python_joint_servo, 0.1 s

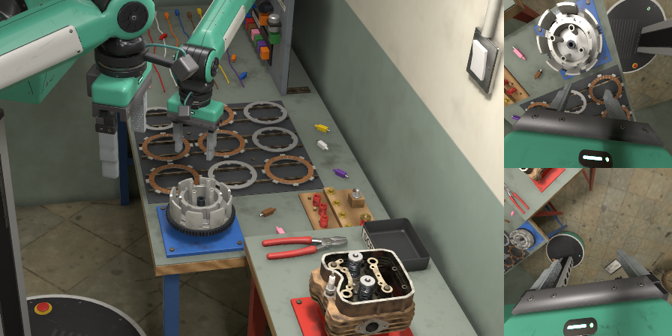R joints 156 82 -132 124 -70 105 -139, 394 -424 502, 0 0 -100, 0 -100 0, 110. L joints 72 39 -107 130 -120 78 -3, 355 123 145, 0 0 -100, -99 17 0, 64. Torso joints 770. Base. Camera 728 -1354 1138, -14 82 -56, 98 20 5
right.servo_j([2.724, 1.425, -2.299, 2.157, -1.216, 1.837, -2.420])
right.gripper.move(0.110)
left.servo_j([1.250, 0.674, -1.871, 2.267, -2.096, 1.365, -0.053])
left.gripper.move(0.064)
torso.move(0.770)
base.move(0.000, 0.000, 0.000)

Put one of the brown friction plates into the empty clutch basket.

left.servo_j([1.183, 0.728, -1.887, 2.290, -2.181, 1.356, 0.110])
